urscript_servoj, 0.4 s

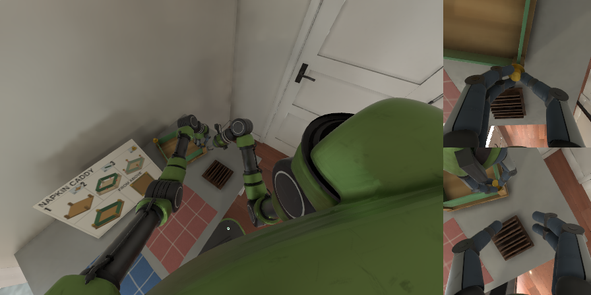R joints 15 -2 126 47 -106 90, 490 -238 983, 38 1 -92, -4 -100 -2, 50, tips 0 -34 146, 12 33 147, -12 33 147. L joints -35 41 53 28 -68 130, 596 -191 900, -2 5 -100, 17 -98 -5, 7, tips 0 13 144, 12 -13 145, -12 -9 145. Torso joints 664. Base. Camera 95 -36 1656, 47 -27 -84, -50 -87 0
servoj([0.2687, -0.0331, 2.1921, 0.8255, -1.8445, 1.5654]) # right
rq_move(153) # right
set_thumb([0.000, -0.034, 0.146]) # right
set_index([0.012, 0.033, 0.147]) # right
set_middle([-0.012, 0.033, 0.147]) # right
servoj([-0.6104, 0.7074, 0.9239, 0.4828, -1.1914, 2.2715]) # left
rq_move(242) # left
set_thumb([0.000, 0.013, 0.144]) # left
set_index([0.012, -0.013, 0.145]) # left
set_middle([-0.012, -0.009, 0.145]) # left
set_torso([0.664])
set_base([0.000, 0.000, 0.0000])

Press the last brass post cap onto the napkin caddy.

set_thumb([0.000, -0.035, 0.146]) # right
set_index([0.012, 0.033, 0.146]) # right
set_middle([-0.012, 0.033, 0.146]) # right
servoj([-0.6139, 0.7106, 0.9044, 0.4842, -1.1750, 2.2660]) # left
rq_move(255) # left
set_thumb([0.000, 0.003, 0.140]) # left
set_index([0.012, -0.003, 0.142]) # left
set_middle([-0.012, -0.003, 0.143]) # left
set_base([0.000, 0.000, 0.0003])
